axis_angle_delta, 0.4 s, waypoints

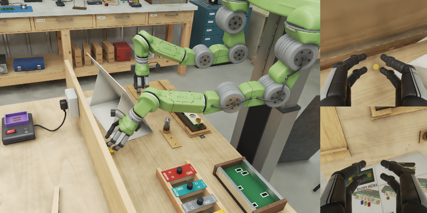R 480 -285 126, 0 0 -100, 14 99 0, 33, tips 18 -24 146, 18 24 147, -18 24 147, -18 -24 147. L 714 -1 72, 56 -18 -81, -30 -95 0, 31, tips 18 23 146, 18 -24 146, -18 -23 146, -18 23 146. Base. Camera 955 866 837, -38 -75 -54, -91 41 8

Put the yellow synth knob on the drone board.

right position: -0.1 0.0 0.0; rotation: 0.04 1.00 0.00 0.1; gripper: 3.3; thumb: 0.0 0.0 0.0; index: 0.0 0.0 0.1; middle: 0.0 0.0 0.0; ring: 0.0 0.1 0.0
left position: 1.0 -0.3 -1.3; rotation: -0.16 -0.55 0.82 3.4; gripper: 3.1; middle: 0.0 -0.1 0.0; ring: 0.0 0.0 0.0
base: 0.0 0.0 0.0
